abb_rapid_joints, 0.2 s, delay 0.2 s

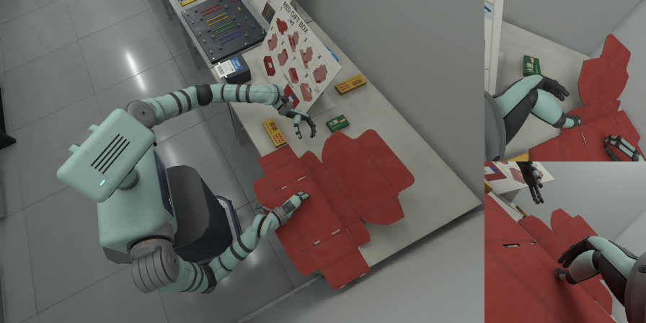R joints 12 12 -14 113 13 -39 19, 540 -125 869, 65 20 -74, 71 21 68, 10, tips 13 29 103, 18 52 106, 4 52 105. L joints 53 39 -32 78 103 -52 74, 627 78 960, -10 -96 -28, -93 -1 37, 44, tips 12 -11 105, 17 -67 105, 3 -68 106. Torso joints 229. Base. Camera 350 -337 1859, 1 40 -92, 95 -29 -11
T_ROB_R: MoveAbsJ [12.0,11.8,-14.1,113.2,13.4,-39.4,19.4], vmax, fine, tool0;
T_ROB_R: g_MoveTo 10.3;
T_ROB_R: Set_thumb [13.3,29.4,102.7];
T_ROB_R: Set_index [17.7,52.4,105.5];
T_ROB_R: Set_middle [3.5,52.2,105.2];
T_ROB_L: MoveAbsJ [53.4,39.3,-32.1,78.2,102.5,-51.7,73.8], vmax, fine, tool0;
T_ROB_L: g_MoveTo 43.9;
T_ROB_L: Set_thumb [12.2,-11.1,104.8];
T_ROB_L: Set_index [17.4,-67.5,105.1];
T_ROB_L: Set_middle [2.9,-67.7,105.6];
Set_torso [228.7];
Set_base [0.0,0.0,0.0];

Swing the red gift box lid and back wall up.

T_ROB_R: MoveAbsJ [14.7,14.5,-13.6,115.7,20.3,-47.2,21.2], vmax, fine, tool0;
T_ROB_R: g_MoveTo 48.4;
T_ROB_R: Set_thumb [16.3,-8.0,103.7];
T_ROB_R: Set_index [17.7,52.2,105.6];
T_ROB_R: Set_middle [3.5,52.4,105.3];
T_ROB_L: MoveAbsJ [52.9,40.8,-35.2,87.8,90.9,-49.5,74.8], vmax, fine, tool0;
T_ROB_L: g_MoveTo 32.9;
T_ROB_L: Set_thumb [12.2,-16.1,104.8];
T_ROB_L: Set_index [17.4,-62.5,105.1];
T_ROB_L: Set_middle [3.9,-61.7,105.6];
Set_base [-0.1,0.0,0.0];
